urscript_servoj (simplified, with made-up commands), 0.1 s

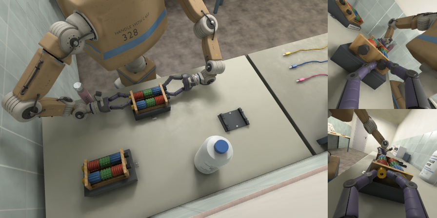R joints 14 72 -107 110 51 42 107, 190 -217 73, 50 86 0, 83 -48 30, 18, tips 0 -19 145, 0 16 146. L joints 57 3 -89 38 -62 71 136, 287 -49 74, -50 -86 0, -59 35 73, 17, tips 0 15 146, 0 -18 146. Torso joints 538. Base. Camera 628 -444 882, -30 33 -90, 75 66 0
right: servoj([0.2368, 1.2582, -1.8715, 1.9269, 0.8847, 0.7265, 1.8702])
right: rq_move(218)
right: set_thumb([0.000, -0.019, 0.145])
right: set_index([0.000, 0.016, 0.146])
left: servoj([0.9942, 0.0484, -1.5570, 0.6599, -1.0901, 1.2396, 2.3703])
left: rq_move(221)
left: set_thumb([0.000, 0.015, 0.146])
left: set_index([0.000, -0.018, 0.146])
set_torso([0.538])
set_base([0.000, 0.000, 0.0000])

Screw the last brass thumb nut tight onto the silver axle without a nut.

right: servoj([0.1915, 1.2607, -1.8127, 1.9247, 0.8660, 0.7377, 2.3401])
right: rq_move(248)
right: set_thumb([0.000, -0.005, 0.140])
right: set_index([0.000, -0.005, 0.137])
left: servoj([0.9944, 0.0499, -1.5552, 0.6612, -1.0918, 1.2379, 2.3692])
left: rq_move(251)
left: set_thumb([0.000, 0.001, 0.140])
left: set_index([0.000, 0.004, 0.137])
set_base([0.000, 0.000, -0.0002])
